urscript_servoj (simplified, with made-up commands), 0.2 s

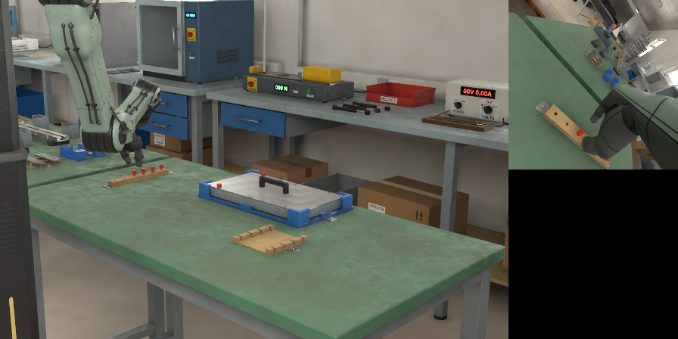R joints -47 21 84 23 -73 -60, 446 503 66, 23 4 -97, -20 98 -1, 19, tips 20 30 149, 20 83 150, 8 52 90, -13 49 80. Torso joints 751. Base. Camera -478 -1552 624, 54 80 -26, 83 -56 0
servoj([-0.8155, 0.3583, 1.4579, 0.4070, -1.2712, -1.0469])
rq_move(213)
set_thumb([0.020, 0.030, 0.149])
set_index([0.020, 0.083, 0.150])
set_middle([0.008, 0.052, 0.090])
set_ring([-0.013, 0.049, 0.080])
set_torso([0.751])
set_base([0.000, 0.000, 0.0000])

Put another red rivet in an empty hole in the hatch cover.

servoj([-0.8125, 0.3583, 1.4528, 0.4117, -1.2663, -1.0509])
set_base([0.000, 0.000, 0.0002])
